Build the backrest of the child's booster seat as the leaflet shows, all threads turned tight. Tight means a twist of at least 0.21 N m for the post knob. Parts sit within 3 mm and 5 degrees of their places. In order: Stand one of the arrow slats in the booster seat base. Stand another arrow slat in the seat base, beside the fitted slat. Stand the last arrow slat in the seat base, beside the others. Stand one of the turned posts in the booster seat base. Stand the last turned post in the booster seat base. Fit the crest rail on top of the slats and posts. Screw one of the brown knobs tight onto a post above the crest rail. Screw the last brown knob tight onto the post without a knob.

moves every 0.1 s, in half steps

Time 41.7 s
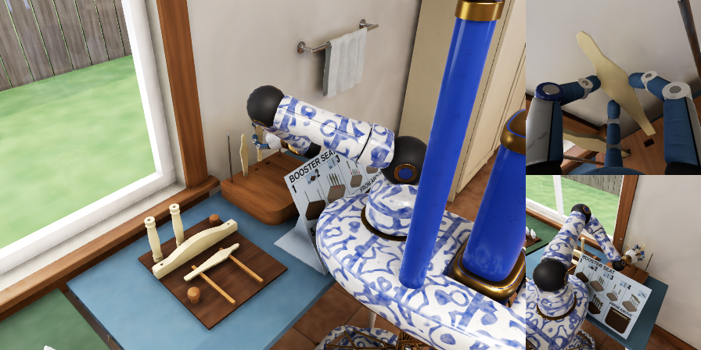C534 R493672573435513575535593514037t500474645i527514646m480512645e501609476

R484512450539488499500e466612441
R488508457525498496500e479570439
R492504476e486536461
R496502492504500499500
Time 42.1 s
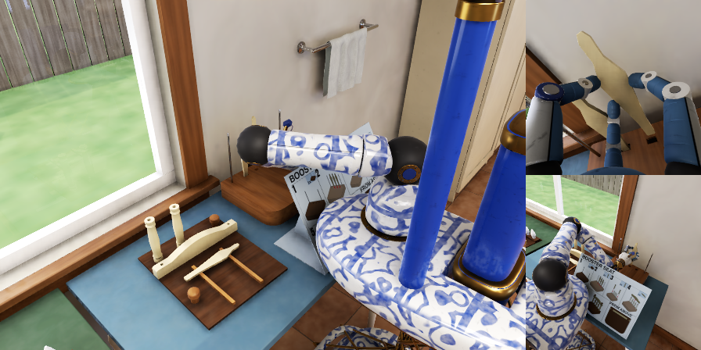C534 R491673565432500573536587534037t500474645i527514646m480512645e496625465

hold
hold
R501500498
R503504499497500501500
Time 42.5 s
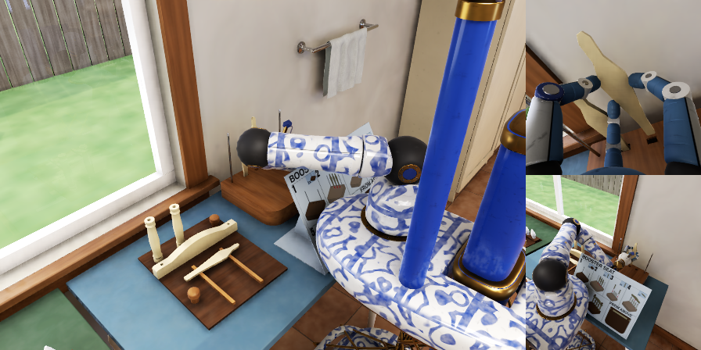C534 R491673564432499573536587534037t500474645i527514646m480512645e495626464

R503510499497502503500
R503512499496502505500
R503510499497500503500
R502510501497500501500
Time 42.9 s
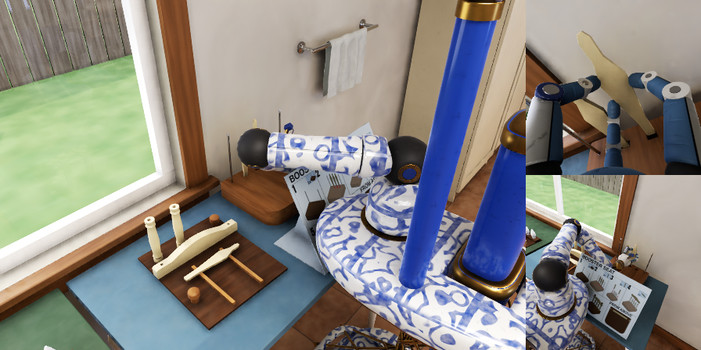C534 R491676564432500574534588532037t500474645i527514646m480512645e496627465

R502510501497500501500
R500510500
R500512500
R500512500
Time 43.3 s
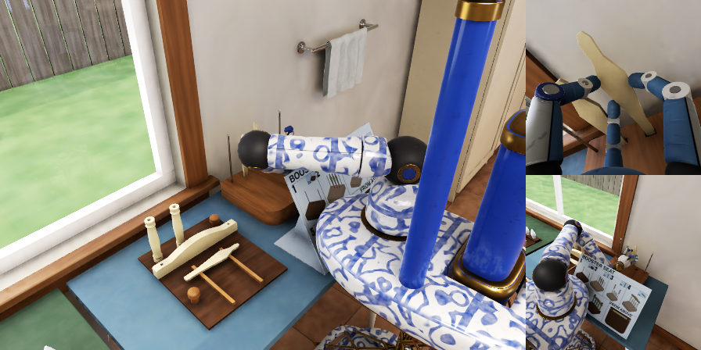C534 R491678564432500574534589531037t500474645i527514646m480512645e496628466

R501510498
R501510498
R500510500
R500510500
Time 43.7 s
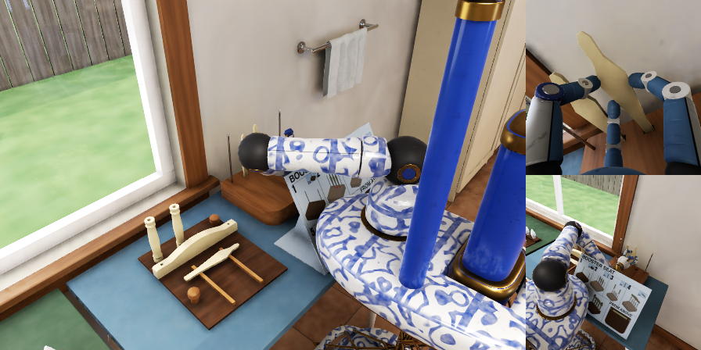C534 R491681564432500574534589531037t500474645i527514646m480512645e496630466

R500510500e499514496
R500510500e500520494
R498512499e499518491
R500512500e500518494
